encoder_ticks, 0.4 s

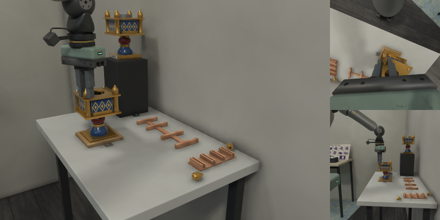R joints -42 18 -30 109 11 56 161, 480 133 156, 0 0 -100, -44 90 0, 16. Torso joints 499. Base. Camera 230 -583 357, 55 77 -32, 82 -57 1
1568,2255,1703,3285,2175,2682,3881,16,499,0,0,2048

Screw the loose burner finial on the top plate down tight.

1572,2254,1709,3285,2172,2682,3857,31,499,0,0,2048
